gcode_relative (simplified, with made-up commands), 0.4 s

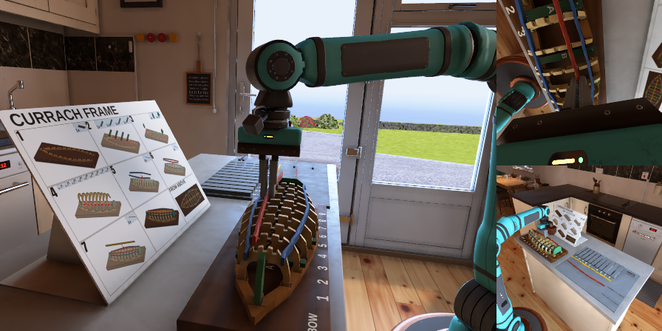R 628 228 117, 0 0 -100, 100 -2 0, 4. Camera 573 828 309, 15 -96 -23, -99 -16 3

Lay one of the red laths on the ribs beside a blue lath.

G91 G1 X-0.5 Y0.3 Z-6.2 A-0.1 B0.1 C0.5 S0.0
